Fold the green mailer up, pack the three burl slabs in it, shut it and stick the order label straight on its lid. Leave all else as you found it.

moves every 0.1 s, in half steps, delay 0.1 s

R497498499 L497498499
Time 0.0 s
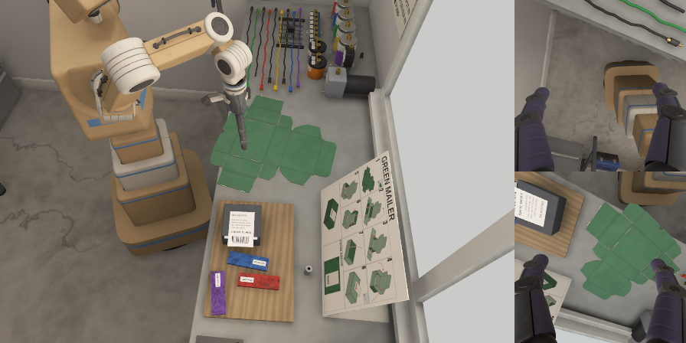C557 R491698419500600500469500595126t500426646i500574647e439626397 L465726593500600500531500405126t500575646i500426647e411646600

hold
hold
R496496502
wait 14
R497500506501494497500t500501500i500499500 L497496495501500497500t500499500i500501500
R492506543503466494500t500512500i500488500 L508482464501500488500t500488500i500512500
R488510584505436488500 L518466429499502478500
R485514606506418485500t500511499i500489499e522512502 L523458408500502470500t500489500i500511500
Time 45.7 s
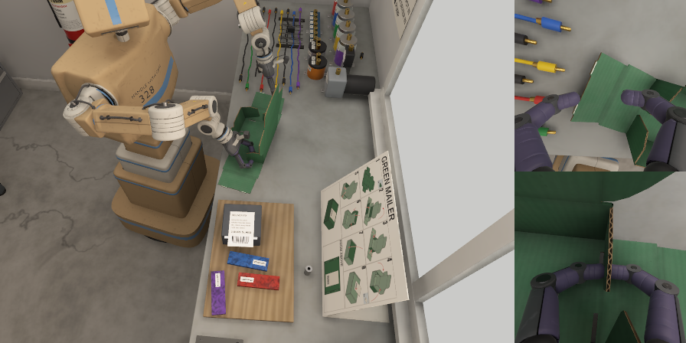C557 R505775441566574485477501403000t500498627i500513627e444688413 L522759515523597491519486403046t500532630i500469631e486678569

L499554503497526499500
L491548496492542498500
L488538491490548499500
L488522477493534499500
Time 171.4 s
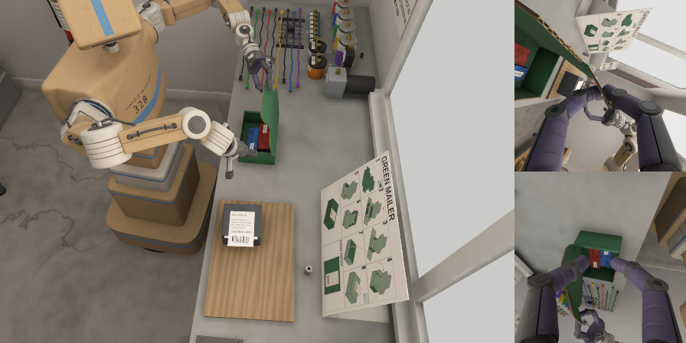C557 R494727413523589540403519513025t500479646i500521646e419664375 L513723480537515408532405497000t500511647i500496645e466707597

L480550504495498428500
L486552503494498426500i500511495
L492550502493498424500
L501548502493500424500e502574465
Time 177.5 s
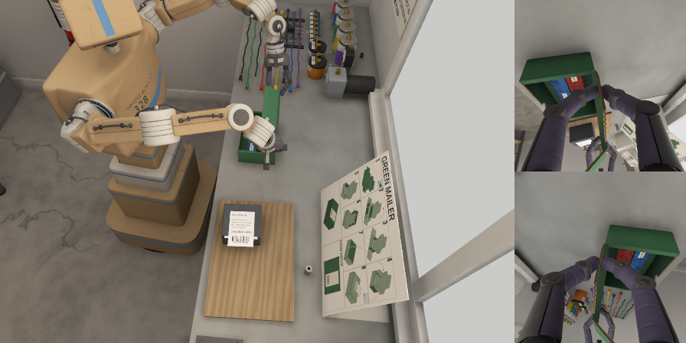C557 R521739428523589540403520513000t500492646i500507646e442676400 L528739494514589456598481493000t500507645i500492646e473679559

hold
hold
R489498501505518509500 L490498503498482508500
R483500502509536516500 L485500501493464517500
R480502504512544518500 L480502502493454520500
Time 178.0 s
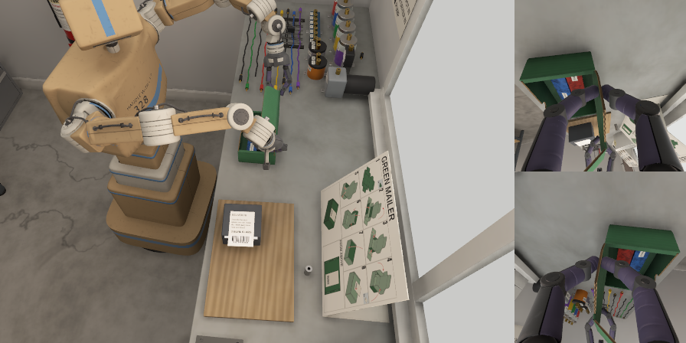C557 R520739428523589540404516521000t500492646i500507646e442676399 L527739495514589456599484501000t500507645i500492646e473680561

R478504505512548518500 L478502501493452520500
R474504507510548515500 L474502498492452515500e502508520
R472504511507548510500 L472502495492452511500
R471504513508550507500 L470502491493450508500
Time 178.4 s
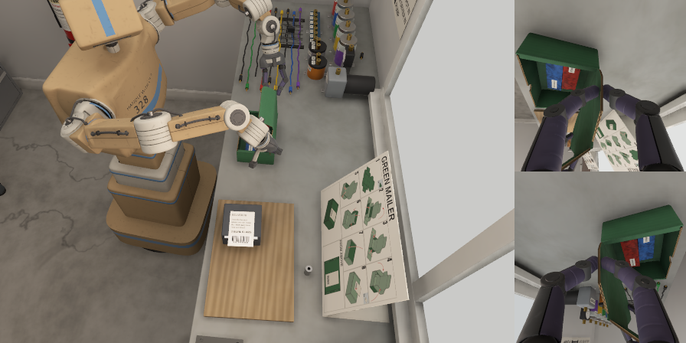C557 R516740429527589538415503553000t500492646i500507646e439676391 L523740495518588457594497535000t500507645i500492646e473681566

R474502519507550505500 L470502487495450507500
R476502522506550503500 L472502481496448505500
R478502526505550502500 L474502478495448503500e499488478
R480504527505552502500 L476502477495448503500e495476471
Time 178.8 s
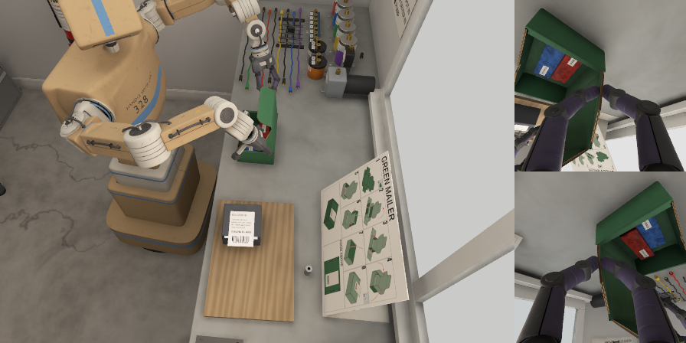C557 R512740432537588531440497580000t500492646i500507646e436677385 L518741493530588463575503566000t500508645i500493646e473682566

R483504527505552502500 L478502476495450503500e494472460
R486504528506550499500e508496519 L480504476494450501500e497482456
R487504530509550495500e510496522 L482504476492450498500e496482450
R489504531510548493500 L483502473490450494500e490474444
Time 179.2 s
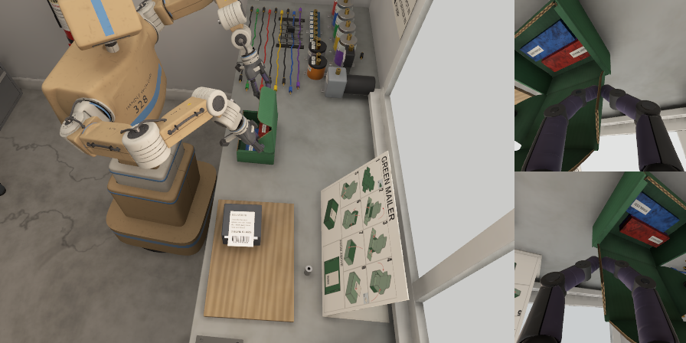C557 R509741436546587519473494596000t500493645i500507646e437676387 L514741489541587472546507588000t500507645i500493646e472676558

R488506532509544488500 L483504473490454490500e484468441
R482514526507534476500 L477514478489466476500e486476449
R476524518503520464500 L471524488490480465500e487482455
R472532511502506458500 L470532498489494458500e493498458
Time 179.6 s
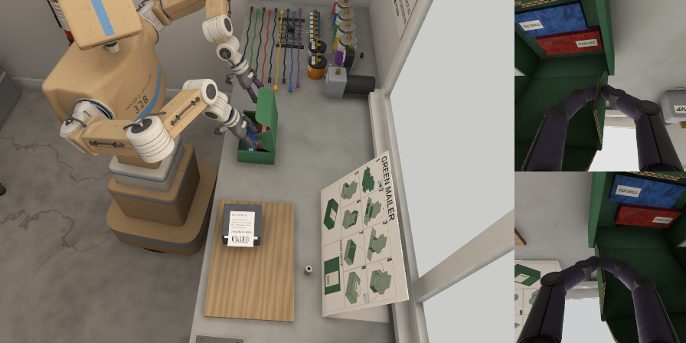C557 R507743441561579509499490599000t500493645i500507646e439678389 L511743484558579479521510597000t500507645i500493646e469671548

R471538505502498453500 L471538505490502456500e493504445
R475540500502492453500 L475542509491506455500e486506419
R478538498502492458500 L480540509492508459500e476512397
R485522497502496474500 L487524505496506475500e480512425
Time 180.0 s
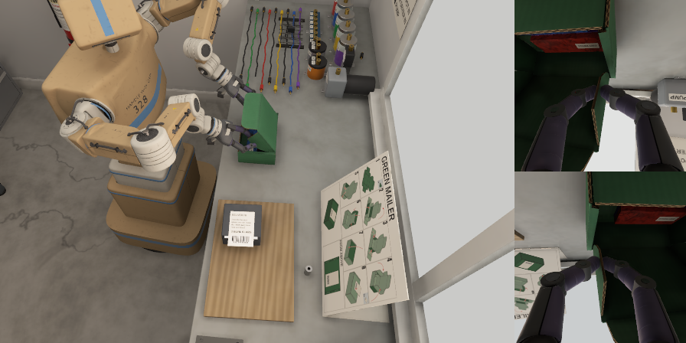C557 R503749442581558510495489599000t500493645i500507646e440684386 L507749485577558474524511596000t500507645i500493646e467671538

hold
R496498505 L499500503501500497500
L499500503
hold
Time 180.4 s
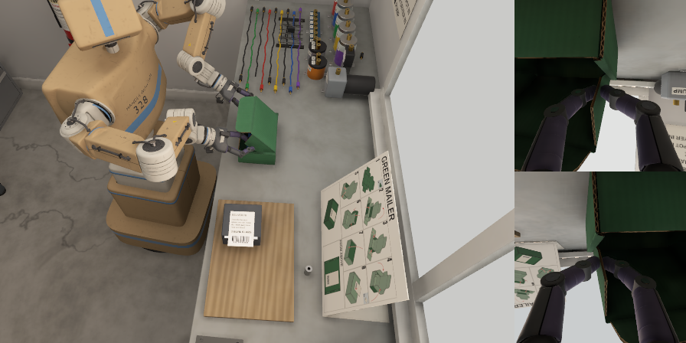C557 R501752441587549512492489599000t500493645i500507646e441690384 L506752485582549470528511595000t500507645i500492646e464672528

L498500501
Rt500506498i500490496
Rt500502499i500497498
Rt500499500i500501500
Rt500497500i500503500
Rt500495500i500505500
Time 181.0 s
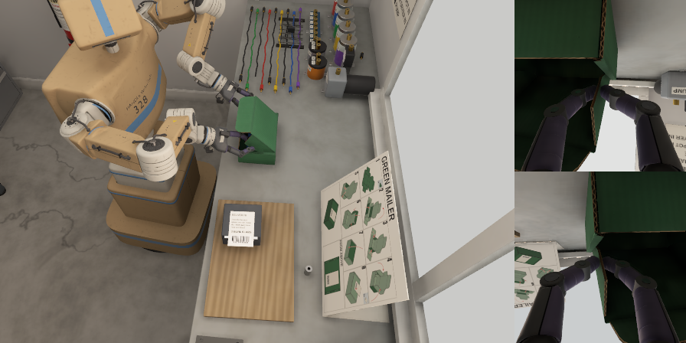C557 R501752441587549512492489599001t500491646i500509647e441690384 L506752485582549471528511595000t500507645i500492646e464672528

R496496502t500489500i500510500
Rt500489500
Rt500494500
hold
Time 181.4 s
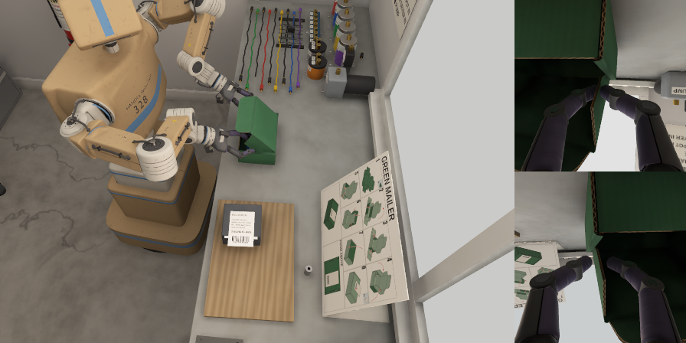C557 R501752441586549512492489599022t500479646i500518647e441690384 L506752485582549471528511595000t500507645i500492646e464672528

hold
R496498502
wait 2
R495496503
R492496502498500501500
R480498504499500507500
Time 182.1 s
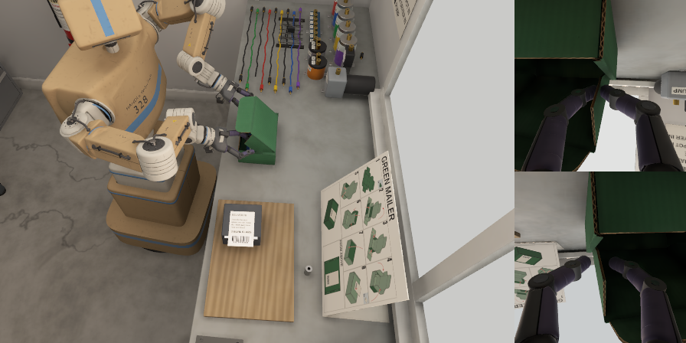C557 R501752441586549512492489599022t500480646i500519647e441690384 L506752485582549471528511595000t500507645i500492646e464672528

R467502506500500513500
R461502507500502516500
R462500500500504516500
R469498469495508516500e486456503
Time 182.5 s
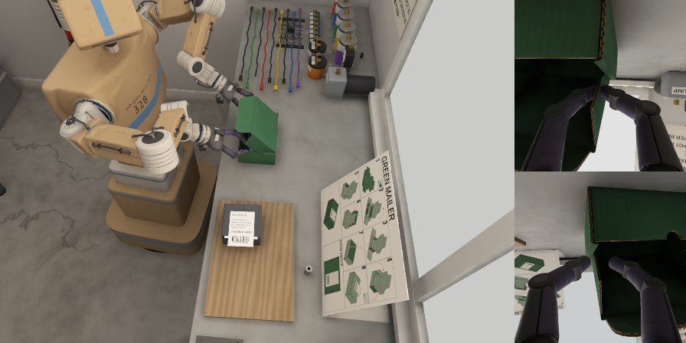C557 R494753442582556512494489599022t500480646i500519647e441686387 L506752485582549471528511595000t500507645i500492646e464672528

R482494433492512518500e468456470
R496486409495508528500
R504476407499496539500t500494500i500506500
R510454438494470535500t500489500i500511500
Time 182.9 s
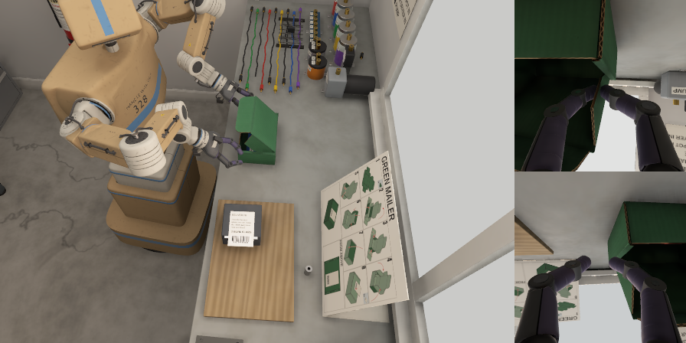C557 R492752425569572506500492600024t500479646i500520647e430679374 L506752485582549471528511595000t500507645i500492646e464672528

R511436483486444524500
R513430516479428511500
R512430527478426505500
R512432530477426503500
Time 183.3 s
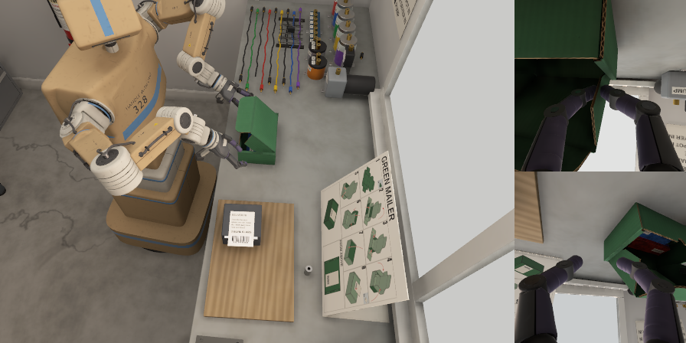C557 R494740424555581521463500593043t500469646i500529647e423678367 L506752485582549471528510595000t500507645i500492646e464672528

R512436535479426502500
R513440550480424502500
R514450568482426501500
R514470588486436499500
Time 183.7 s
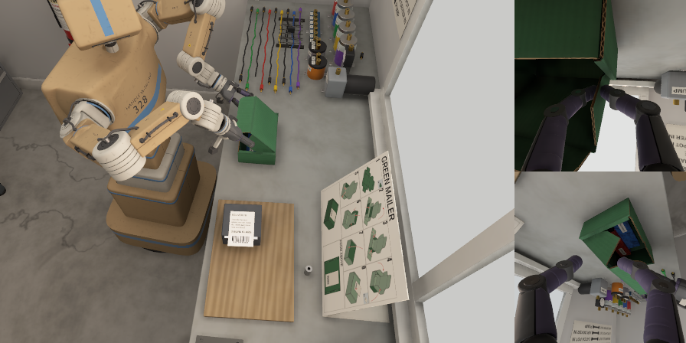C557 R496728433538586534421511561044t500469646i500530647e425671374 L506752485582549471528510595000t500507645i500492646e464672528

R514488602494448497500
R513498609496454497500
R514502606498456496500e538496591 Lt500495498i500509496
R511510592498462496500 Lt500498500i500503499
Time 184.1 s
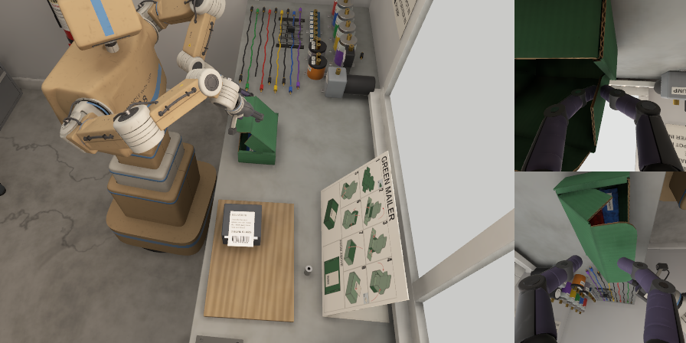C557 R500726456523587543404514523044t500469646i500530647e436667396 L506752485582549471528510595000t500507645i500492646e464672528

R508518570500472496500 L496498502t500501500i500499500
R502528542502484495500 L496498500t500503500i500497500
R499534514501494493500 Lt500505500i500495500
R496524500501500493500 L495498498t500511500i500490500
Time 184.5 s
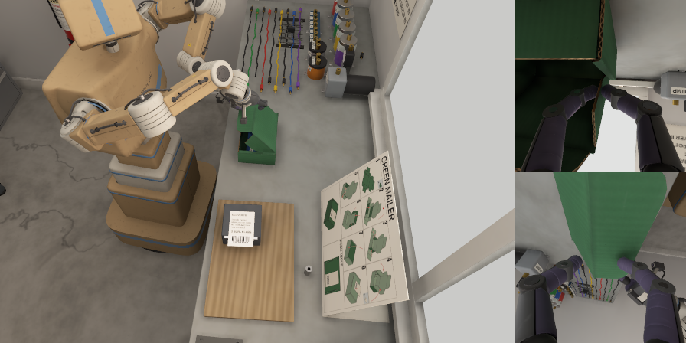C557 R501732466520587545402518509043t500469646i500529646e439670402 L506752486582549471528511595005t500511645i500490646e464672528

Ri500501500 L491498500t500512500
L480500504501500506500t500507500e489484497
L466502505502498512500t500501500e481472494
Ri500501500 L459502504502498517500e482472501
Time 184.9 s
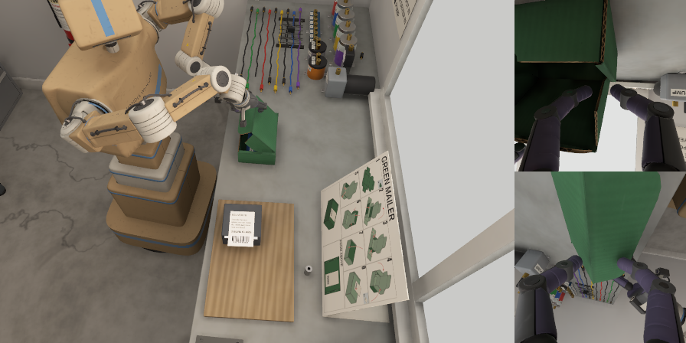C557 R501733466522587545402519510044t500469646i500529646e440671401 L503753486581551471527511596023t500521646i500482646e462671527

L462502509504496516500
Ri500501500 L477500537508492514500
L497496570510488515500
Ri500501501 L514488593510492527500
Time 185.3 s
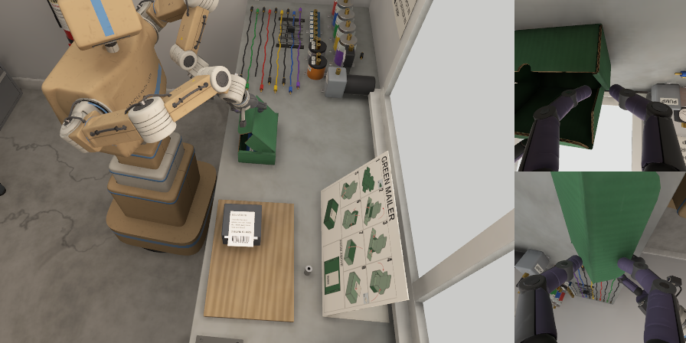C557 R501733466522586545402519510044t500469646i500530646e440670401 L498753493575562478521509597022t500519646i500481647e460664531

L527482592505500538500t500496500i500505500
L557490560493512538500
L591502526486522528500i500505500
L616512504482526517500t500496501i500505500
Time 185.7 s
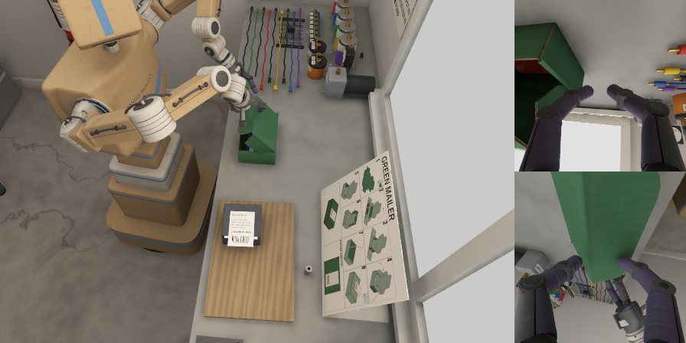C557 R501733466522587545402519510045t500469646i500531647e440670400 L506752505559577475522515596015t500516646i500485647e465665563

L624516490478526510500i500505500
L620516483478526505500t500496500i500505500
L614518475478526505500t500494500i500505500e527564488
L585520447480522504500t500494500i500505500
